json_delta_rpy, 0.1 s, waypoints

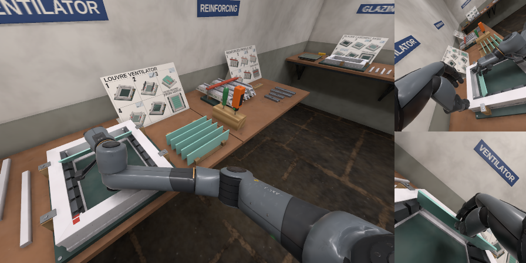R 614 268 96, 53 29 -80, 68 43 60, 0, tips 17 41 122, 24 57 123, 6 56 123, -14 43 56. L 526 454 297, 12 -10 -99, -71 69 -16, 42, tips 17 -17 123, 26 -76 124, 6 -76 125, -13 -40 67. Base. Camera 133 -17 500, 76 -16 -63, -21 -98 0

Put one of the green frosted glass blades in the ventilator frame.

{"right": {"position": {"x": 17.4, "y": 8.1, "z": -22.2}, "rotation": {"roll": -4.6, "pitch": 7.9, "yaw": -0.5}, "thumb": {"thumb_x": 3.5, "thumb_y": 22.7, "thumb_z": -10.5}, "index": {"index_x": -0.9, "index_y": -11.1, "index_z": -4.4}, "middle": {"middle_x": 0.0, "middle_y": -12.4, "middle_z": -6.6}, "ring": {"ring_x": 0.1, "ring_y": 0.0, "ring_z": -0.1}}, "left": {"position": {"x": 0.3, "y": -0.6, "z": 0.2}, "rotation": {"roll": 0.0, "pitch": 0.1, "yaw": -0.3}, "thumb": {"thumb_x": 0.1, "thumb_y": 0.2, "thumb_z": 0.0}, "index": {"index_x": -0.3, "index_y": -0.1, "index_z": 0.0}, "middle": {"middle_x": 0.0, "middle_y": -0.5, "middle_z": -0.7}, "ring": {"ring_x": 0.0, "ring_y": 0.0, "ring_z": 0.7}}}
